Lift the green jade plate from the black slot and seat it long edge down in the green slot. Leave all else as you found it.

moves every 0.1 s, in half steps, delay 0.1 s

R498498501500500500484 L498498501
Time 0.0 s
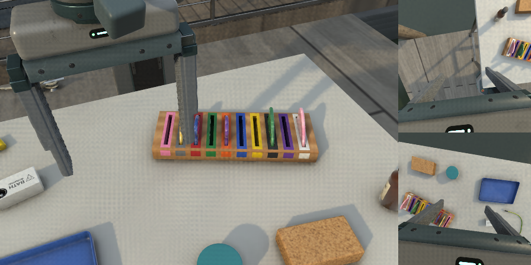C544 R481572320500600500405500468128e407519361 L605560393500600500405500469128e616506477

R504500507500502500500
R514500517500506500473
R535504536500510500500
R560506556500516500484
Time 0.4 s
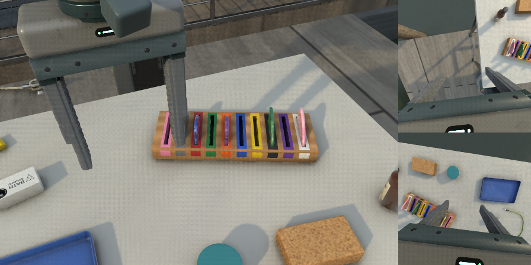C544 R483573323500600500404500471096e408519361 L605560393500600500405500469128e616506477

R580510573500520500500
R590512582500520500484e565496505
R595516585501520498500e567496508
R595518585501520498484e574496510
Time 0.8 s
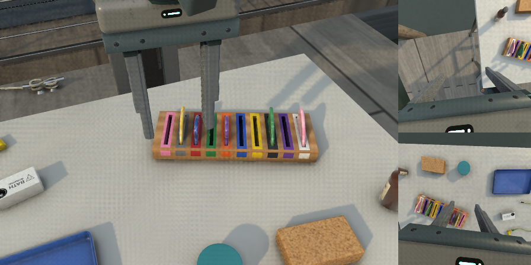C544 R498575336499600500401499483064e418518362 L605560393500600500405500469128e616506477

R595522585501522498500
R593526585500522500484
R593532585501522498500
R591536584501520498484
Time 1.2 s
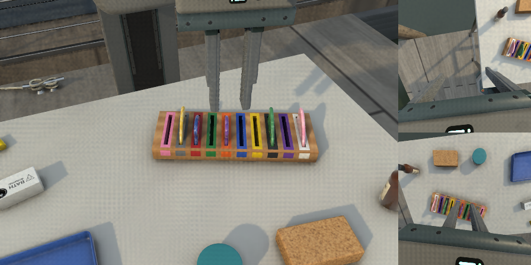C544 R516580351499600500400499496032e432518364 L605560393500600500405500469128e616506477

R585546578501518498500e580518518
R575558569501514498500
R555560552500510500500
R532550531
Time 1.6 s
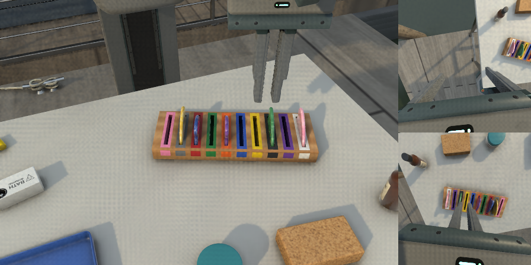C544 R529589363499600500400499506016e444522367 L605560393500600500405500469128e616506477

R512532514
R503518505
hold
R498502501
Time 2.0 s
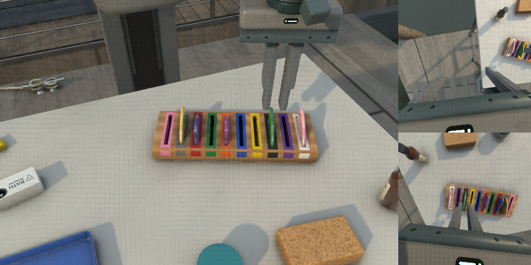C544 R531594364499600500400499507016e446524367 L605560393500600500405500469128e616506477

hold
hold
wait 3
R495496503
hold
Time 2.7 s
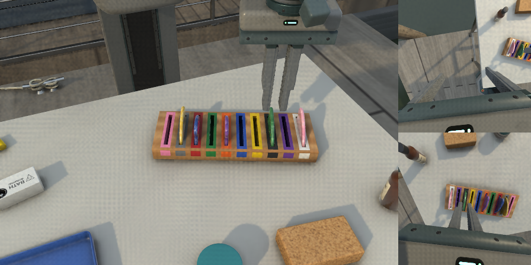C544 R531594365500600500400500506016e446524367 L605560393500600500405500468128e616506477

R495496503
hold
hold
R498504501
R497510503
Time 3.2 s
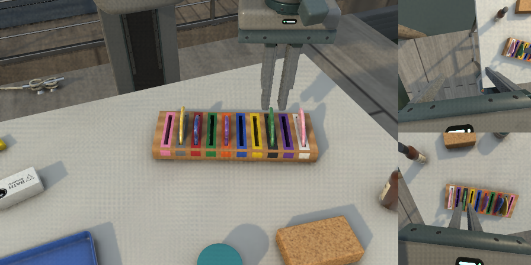C544 R531594365500600500400500506016e446524367 L605560393500600500405500469128e616506477

R497524503499500498500
R498536501
R498544501
R498544501
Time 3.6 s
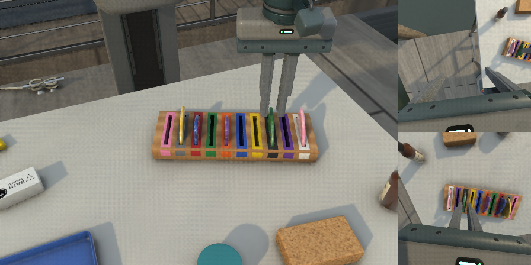C544 R531600365501600500400501506016e445528366 L605560393500600500405500469128e616506477

R499536502
R499524502
R498512501
hold
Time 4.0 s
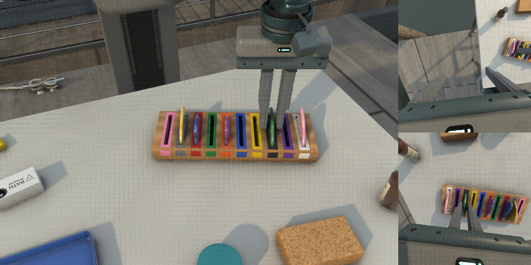C544 R531605365501600500400501506016e446531366 L605560393500600500405500469128e616506477

hold
R498498501500500500484
hold
hold
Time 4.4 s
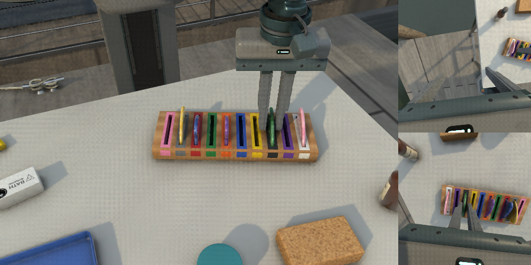C544 R531605365501600500400501506006e446531366 L605560393500600500405500469128e616506477

hold
hold
hold
hold
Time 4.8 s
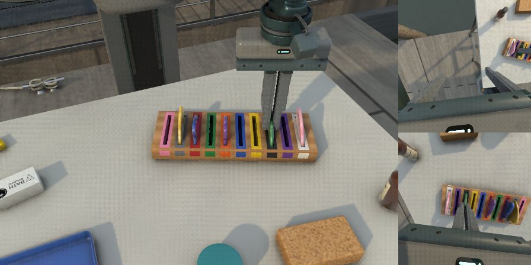C544 R531605365500600500400501506005e446531366 L605560393500600500405500469128e616506477

hold
hold
hold
hold
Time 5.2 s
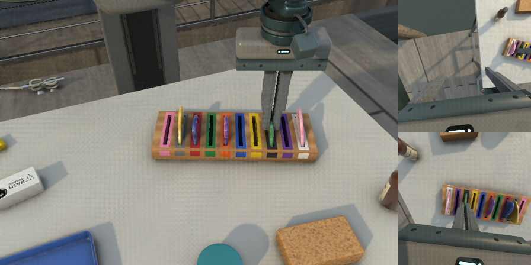C544 R531605365500600500400500506005e446531366 L605560393500600500405500469128e616506477

hold
hold
hold
hold
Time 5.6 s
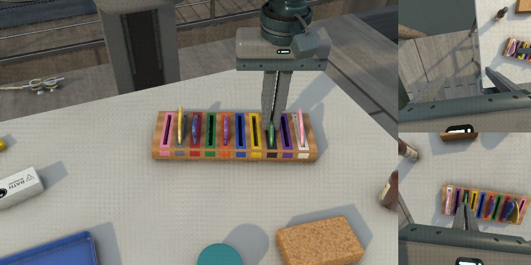C544 R531605365500600500400500506005e446531366 L605560393500600500405500469128e616506477

hold
hold
R498490501e505490504
R498480501e507488504
R498468501e505480506
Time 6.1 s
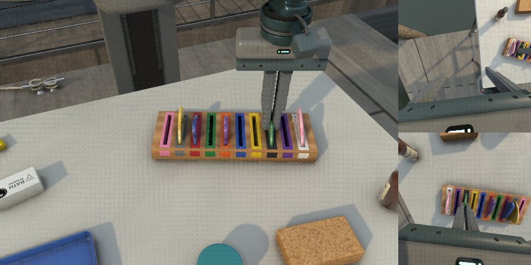C544 R531605365500600500400500506005e446529366 L605560393500600500405500469128e616506477

R497460503e505480506
R497454503e505480506
R495448503
R480442502
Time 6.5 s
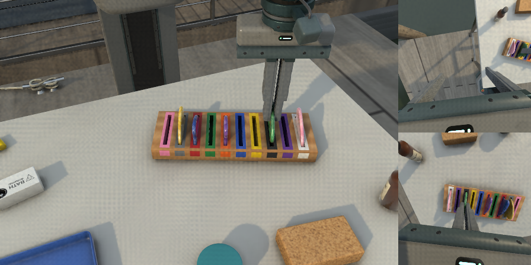C544 R531598365500600500400500506005e445525367 L605560393500600500405500469128e616506477

R460438502
R427452507
R400472507
R386496509e400488478
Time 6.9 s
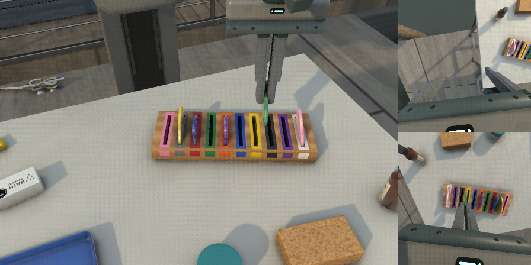C544 R523589365501600499400501506005e435520364 L605560393500600500405500469128e616506477

R391514509e406500480
R420536507
R452548506501500502500
R478548504
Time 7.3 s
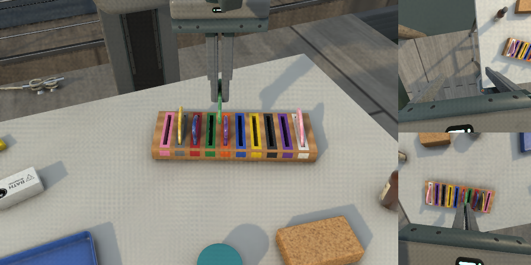C544 R507592366501600499400501506005e421522361 L604560393500600500405500468128e616506477

R491534501
R496518501
R498508501
hold
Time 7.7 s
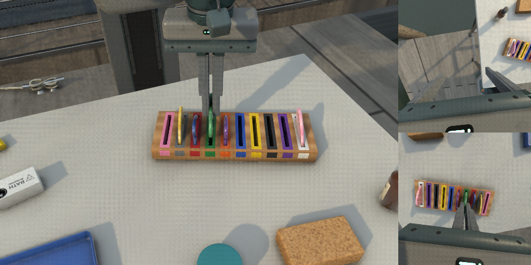C544 R505599367500600500400500506005e420524361 L605560393500600500405500468128e616506477

R498500501
hold
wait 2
R498502501
R498508499
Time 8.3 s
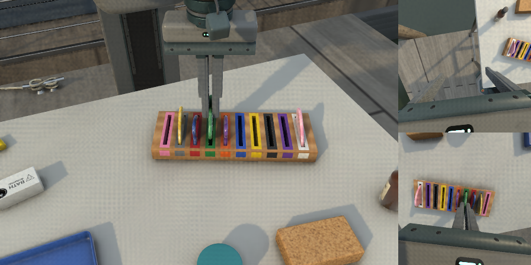C544 R505599367500600500400500506005e420525360 L605560393500600500405500469128e616506477

R498514499
R498518499
R498520501
R498520501
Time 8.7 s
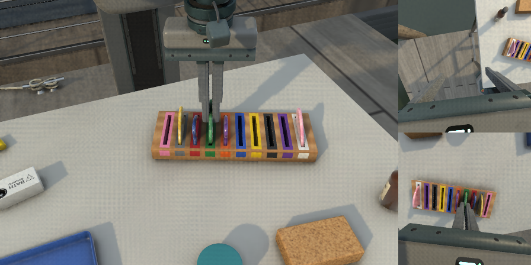C544 R505602366500600500400500506005e421527360 L605560393500600500405500469128e616506477

R498518501
R498514501
R498510501
hold
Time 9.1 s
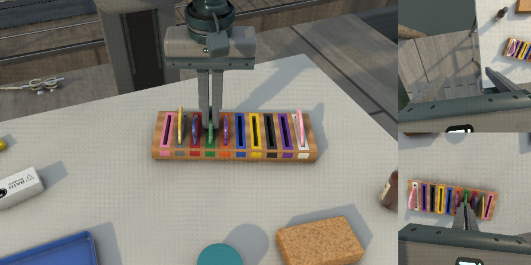C544 R505605366500600500400500506005e421528360 L605560393500600500405500469128e616506477

hold
R498500501500502500510
hold
hold
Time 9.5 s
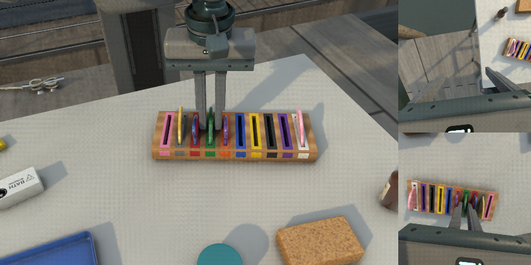C544 R505606366500600500400500507015e421529360 L605560393500600500405500469128e616506477

hold
R498496501
R498488501
R498476501
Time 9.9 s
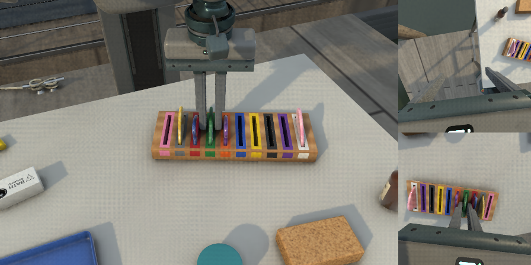C544 R505605366500600500400500507015e421528360 L605560393500600500405500468128e616506477

R498454501
R498434501e500464508
R498412501e500450513
R498400501500500500540e502446515
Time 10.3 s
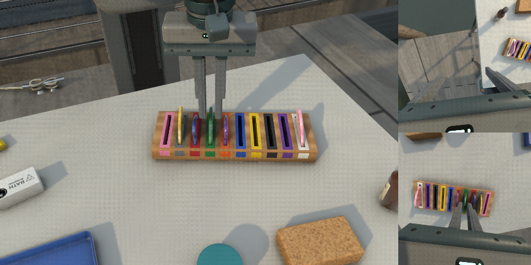C544 R505595366500600500400500507015e420522361 L605560393500600500405500469128e616506477

R499400504500500500540e502450515
R497412503500498500540e502454515
R498434501500498500540e503468511
R498454501500500500540
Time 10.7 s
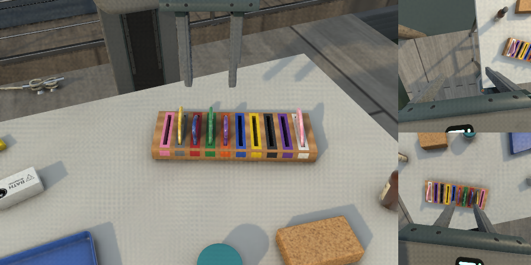C544 R505580366500600500400500506087e420514364 L605560393500600500405500469128e616506477

R498476501500500500540
R498488501500500500531
hold
hold
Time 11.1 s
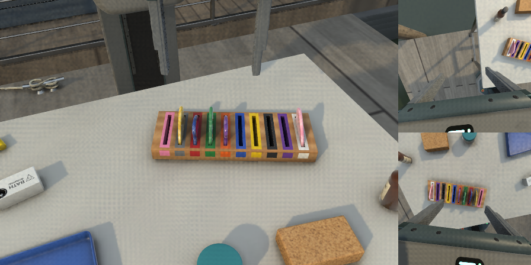C544 R505577366500600500400500507128e420512364 L605560393500600500405500469128e616506477

hold
hold
hold
hold
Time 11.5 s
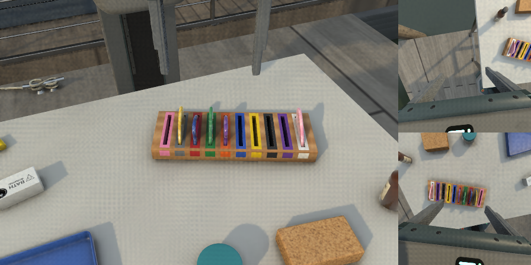C544 R505577366500600500400500507128e420512364 L605560393500600500405500469128e616506477

hold
hold
hold
hold
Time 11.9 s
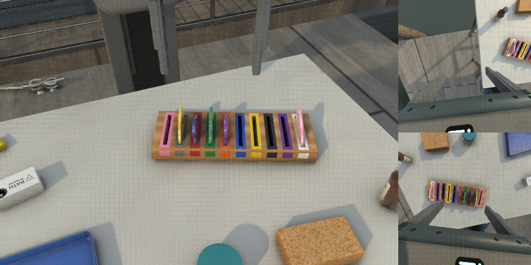C544 R505577366500600500400500507128e420512364 L605560393500600500405500469128e616506477

done
